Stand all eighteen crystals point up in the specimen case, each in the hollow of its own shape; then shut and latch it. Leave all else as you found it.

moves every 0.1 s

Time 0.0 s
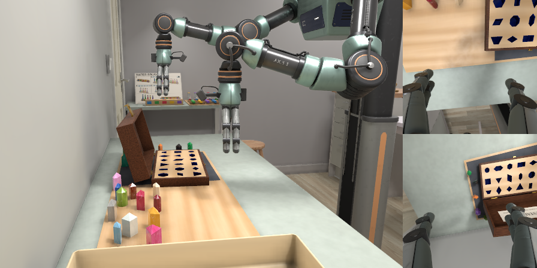C512 R463524554500600500500500400126t500425646i512574647m488574647e540473576 L516548454500600500500500600126t500575645i512426647m488426647e593507449

R502499501t500501500i500499500m500499500 L501499501
R502499504500501500500t500509500i500491500m500491500 L502496502500499500500
R502500509500503500500t500512500i500488500m500488500 L505492505501497500500
R503503518499507499500t500511499i500489499m500489499 L509485510503493500500
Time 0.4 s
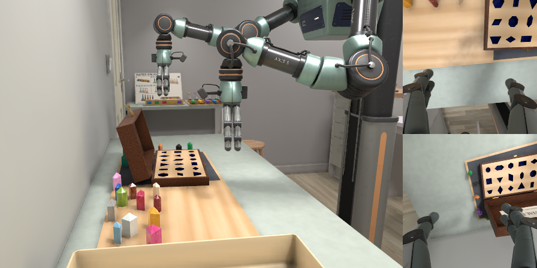C512 R464524556500600500497500400111t500435646i512563647m488563647e540473576 L517546455500600501496499600126t500575645i512426647m488426647e594506448

R505505528499512499500t500508499i500490499m500490499 L513478515506489500500
R508507536500516499500t500506500i500489500m500489500 L517470519507486499500
R511507539500517500500t500506500i500488500m500488500 L520466521508485499500
R514508542500519501500t500506500i500488500m500488500 L522464522509483498500
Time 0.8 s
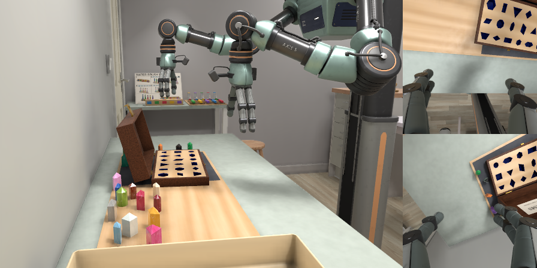C512 R467528571501600499474500403089t500444646i512550647m488550647e543481583 L524534463500599512476488596126t500575645i512426647m488426647e597503441

R516509542500519502500t500507500i500488500m500488500 L522463523509483497500
R517508539501519502500t500508500i500488500m500488500 L520466522508484497500
R518508539501519502500t500509500i500488500m500488500 L518469520508485497500
R518508538501518502500t500509500i500488500m500488500 L514476515507489497500
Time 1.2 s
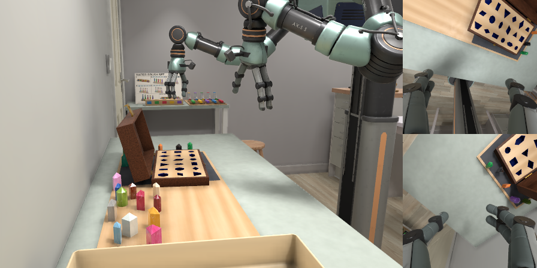C512 R474531588498600500448499415066t500453646i512536647m488536647e551493591 L531520472499597523454479587126t500575645i512426647m488426647e599495431

R519508538501519502500t500509500i500495500m500495500 L510484510505493497500
R519508538500519503500t500509500i500495500m500495500 L506491506502496498500
R519508540500519503500t500511500
R519507539500518502500t500501500i500498500m500498500
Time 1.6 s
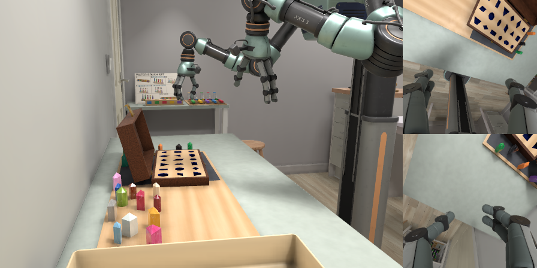C512 R480535601494600502429497430050t500463646i512530647m488530647e559502602 L533517474500597526449478583126t500575645i512426647m488426647e599491427

R519506539500519502500t500507499i500492499m500492499
R520505539500519502500t500505500i500499500m500499500
R520503538500519501500
R520503538499519501500t500505499i500498499m500498499
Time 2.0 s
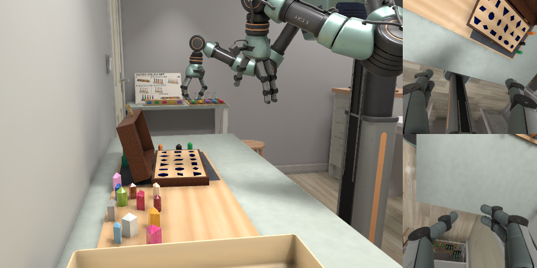C512 R488537618492600503413495452041t500469645i512527646m488527646e568506615 L533517474501597526450478584126t500575645i512426647m488426647e599491427

R520503539499519501500t500501500i500501500m500501500
R519503538499518501500
R520503540499519501500
R520503539499519502500
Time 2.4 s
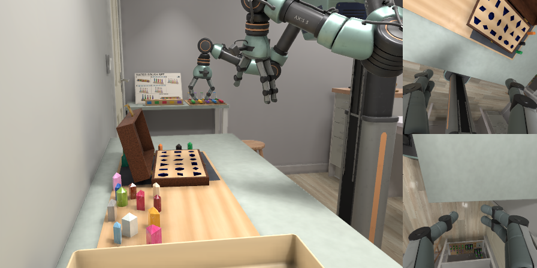C512 R497539636491600504402492482041t500470645i512528646m488528646e577505633 L533517474501597526450478584126t500575645i512426647m488426647e599491427

R520503539499519502500
R519503539499519502500
R519503539499519501500
R520503539499520501500
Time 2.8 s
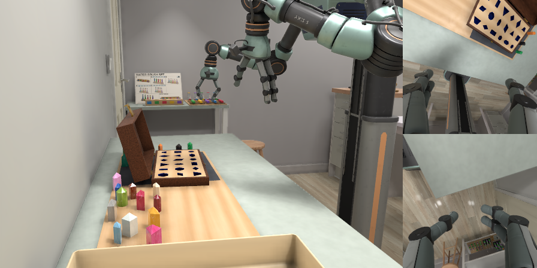C512 R505540653490599506401490510041t500470645i512528646m488528646e588499651 L533517474501597526450478584126t500575645i512426647m488426647e599492427

R520503539499519502500
R520503539499519503500
R520504539498519502500
R519504538498518502500
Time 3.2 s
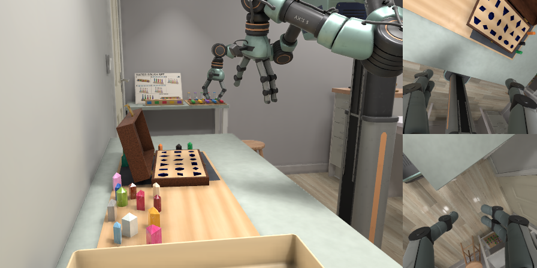C512 R513542670489599507408488537041t500470645i512528646m488528646e598486667 L533517474501597526450478584126t500575645i512426647m488426647e599492427

R517503533499516502500
R513501525499512502500
R509500517500508501500
R505499509500505500500
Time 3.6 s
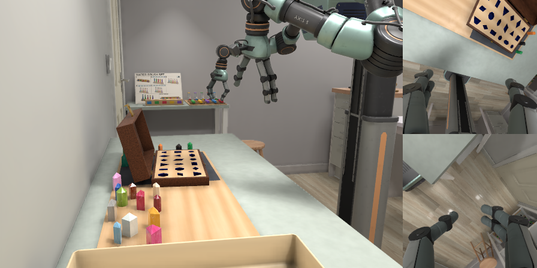C512 R518543680488599508416486552041t500470645i512528646m488528646e603474675 L533517474501597526450478584126t500575645i512426647m488426647e599492427

hold
R501499500
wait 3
R502499499
R503499499 L502499498
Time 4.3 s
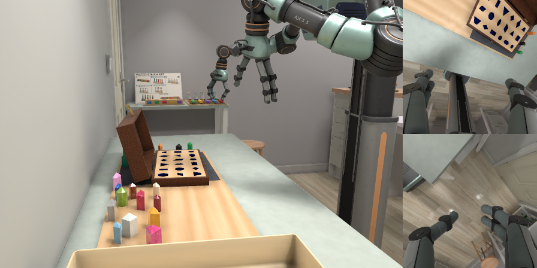C512 R518543680489599507416486553041t500470645i512528646m488528646e604474675 L533517474501597526450478584126t500575645i512426647m488426647e599492427

hold
R502498499 L501499499
hold
hold
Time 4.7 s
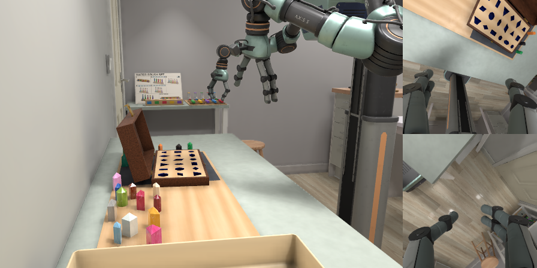C512 R518543680489599507416486553041t500470645i512528646m488528646e604473675 L533517474501597526450478584126t500575645i512426647m488426647e599491427

hold
B502505501
B505513503
B508522505
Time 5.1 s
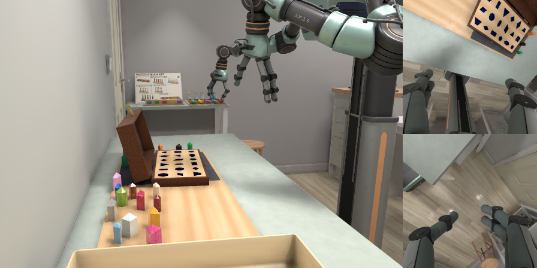C512 R517544678488599507416487552041t500470645i512528646m488528646e603473673 L533516473500597525449479584126t500575645i512426647m488426647e598491425

B511530507
B514538509
B516545510
B518551511
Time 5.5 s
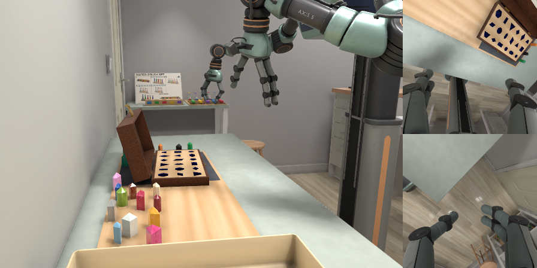C512 R508543659488599507415486550041t500470645i512528646m488528646e594473657 L529517454500597525447478582126t500575645i512426647m488426647e596491408

L502499499501500501500 B519556512
L502499499 B521560514
B522563515
L501499499500500500500 B524567516
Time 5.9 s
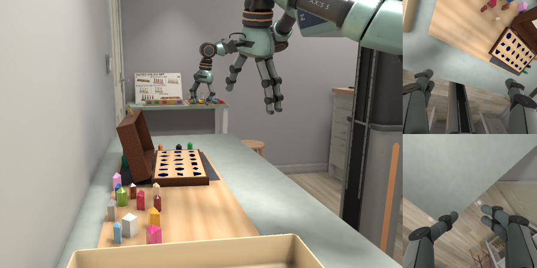C512 R495543629488599506413486547041t500470645i512528646m488528646e581473631 L524517425498597526444477580126t500575645i512426647m488426647e594490381

B524568515
B523566515
L502499500 B523565515
B522562514
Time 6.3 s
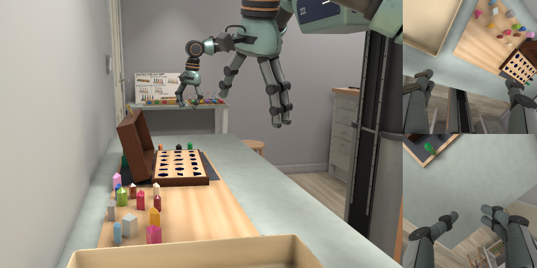C512 R482543594488599506411486543041t500470645i512528646m488528646e567473600 L520517391497597526440477577126t500575645i512426647m488426647e591490351

B521559513
B519555513
B518550512
B515542510
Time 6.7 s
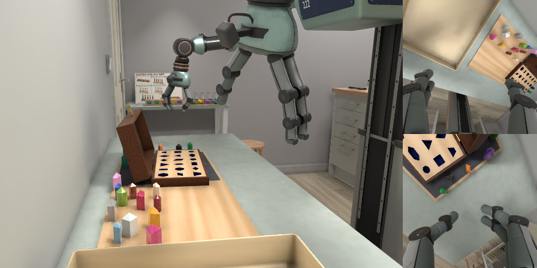C512 R472543564488599506409486539041t500470645i512528646m488528646e557473574 L518517363496597526438477575126t500575645i512426647m488426647e590490326

B513535508
B510528506
B507519504
B504511503
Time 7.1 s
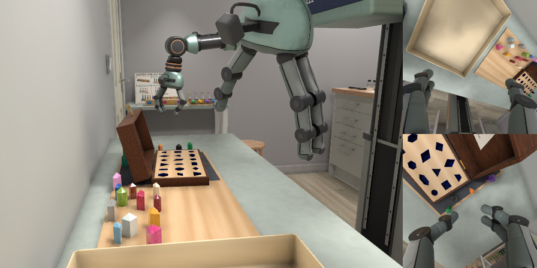C512 R467543549488599506408486538041t500470645i512528646m488528646e552472560 L517517349496596526436477574126t500575645i512426647m488426647e590490313

hold
hold
hold
hold
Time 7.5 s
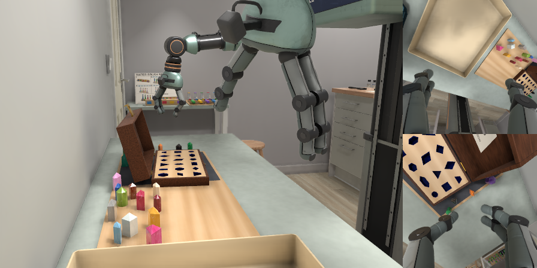C512 R467543548487599505408486537041t500470645i512528646m488528646e552473559 L517517348496597525436478574126t500575645i512426647m488426647e590490312

hold
hold
R502500499500504500500
R503502500499509500500
